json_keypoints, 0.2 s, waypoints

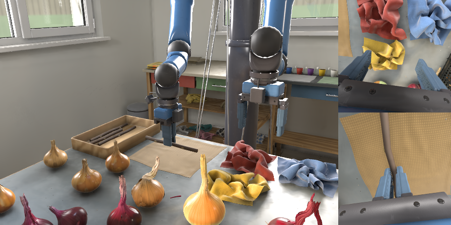R 546 35 56, 0 0 -100, -100 -5 0, 12. L 531 333 162, 0 0 -100, 0 100 0, 94. Base. Camera 1262 589 452, -75 -58 -31, -60 80 -3
{"right": {"points": [546.3, 34.3, 176.0, 561.9, 35.5, 56.0, 529.9, 33.8, 56.1]}, "left": {"points": [530.6, 332.8, 281.9, 530.5, 389.8, 161.9, 530.5, 275.8, 161.9]}, "base": [0.0, 0.0, 0.000]}

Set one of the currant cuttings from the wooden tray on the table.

{"right": {"points": [546.3, 36.3, 166.7, 560.8, 37.5, 46.6, 531.1, 35.9, 46.7]}, "left": {"points": [530.6, 332.8, 281.6, 530.5, 389.8, 161.6, 530.5, 275.8, 161.6]}}
